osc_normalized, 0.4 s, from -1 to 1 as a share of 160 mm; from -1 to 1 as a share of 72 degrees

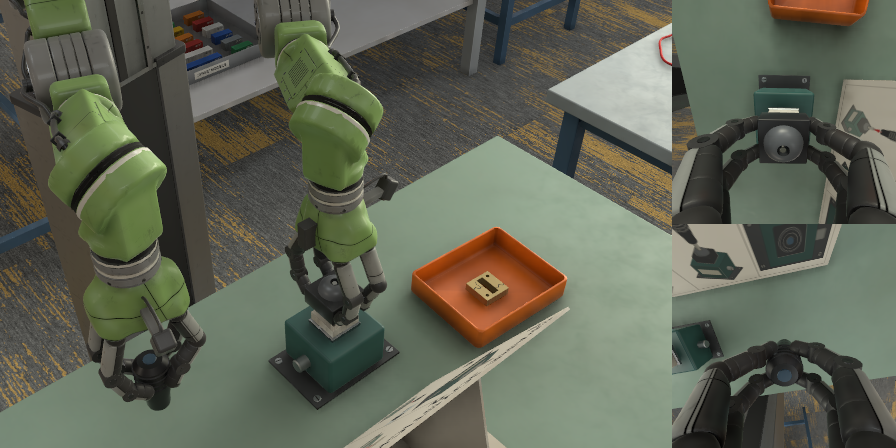R 394 -405 161, 0 0 -100, -40 -91 0, 12, tips 19 -14 145, 18 15 145, -18 14 145, -18 -13 145. L 461 -173 120, 0 0 -100, 97 -26 0, 47, tips 19 31 146, 18 -32 146, -18 -32 146, -18 31 146. Base. Camera 854 -740 827, -43 62 -65, 82 57 0

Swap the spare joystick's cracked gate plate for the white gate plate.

[0.000, 0.000, 0.000, 0.000, 0.000, 0.000, 1.00, 0.000, 0.000, 0.000, 0.000, 0.000, 0.000, 0.000, 0.000, 0.000, 0.000, 0.000, -0.006, -0.001, -0.005, -0.175, 0.000, 0.000, 0.000, 0.49, 0.000, 0.000, 0.000, 0.000, 0.000, 0.000, 0.000, 0.000, 0.000, 0.000, 0.000, 0.000, 0.000, 0.000, 0.000]
